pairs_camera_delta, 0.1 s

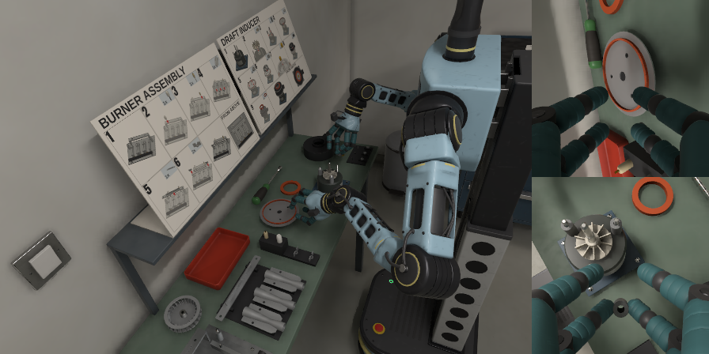R 257 -101 1277, -30 88 37, -52 -48 71, 28, tips 19 -22 131, 19 22 131, -19 14 132, -19 -13 131. L 106 98 1122, -52 16 84, 53 83 17, 20, tips 19 18 131, 19 -18 131, -19 -18 131, -19 18 131. Base. Camera 876, -13 -78 -62

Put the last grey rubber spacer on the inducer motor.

R: position x=-15 y=+18 z=-34 rotation rx=-0.3 ry=+0.0 rz=+0.3 grip=+1 thumb thumb_x=+0 thumb_y=+0 thumb_z=+0 index index_x=+0 index_y=+0 index_z=-1 middle middle_x=+0 middle_y=-5 middle_z=-2 ring ring_x=+0 ring_y=+5 ring_z=-2 | L: position x=+0 y=+0 z=+0 rotation rx=+0.0 ry=+0.0 rz=+0.0 grip=+1 thumb thumb_x=+0 thumb_y=+0 thumb_z=+0 index index_x=+0 index_y=+0 index_z=+0 middle middle_x=+0 middle_y=+0 middle_z=+0 ring ring_x=+0 ring_y=+0 ring_z=+0 | base forward=+0 left=+0 turn_left=+0.0
